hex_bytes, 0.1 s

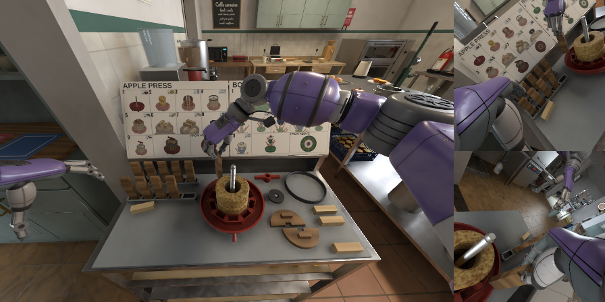R -32 310 387, -11 96 24, -89 1 -46, 5, tips 16 38 124, 23 57 125, 6 57 126, -10 42 56. L -339 287 189, 0 100 0, -30 0 -95, 96, tips 15 24 116, 21 -118 116, 4 -118 118, -13 -119 114. Base. Head -12 38. Camera 517, 0 61 79, 100 0 0

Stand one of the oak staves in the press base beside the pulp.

8627A281C75D7EA5A5FFF800800800800800800800800800800800800800800800800800800000800800800800800800800800800800800800800800800800800
